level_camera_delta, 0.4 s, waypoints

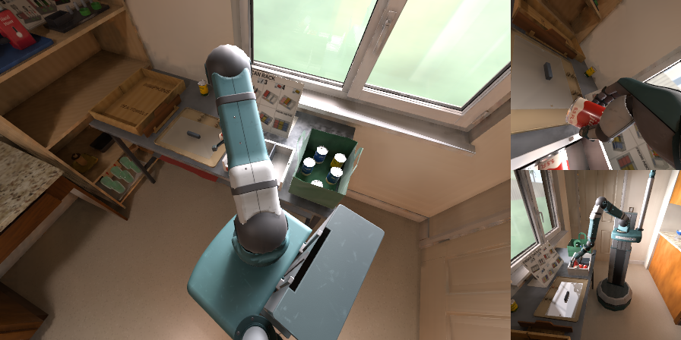R -134 780 688, 1 95 31, -34 -29 90, 47, tips 15 15 125, 22 76 125, 4 77 126. Base. Head -52 58. Camera 1742, 0 85 53, 100 0 0

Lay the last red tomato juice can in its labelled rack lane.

R553493494477540529485t501530493i499480496m500488497 B500500500
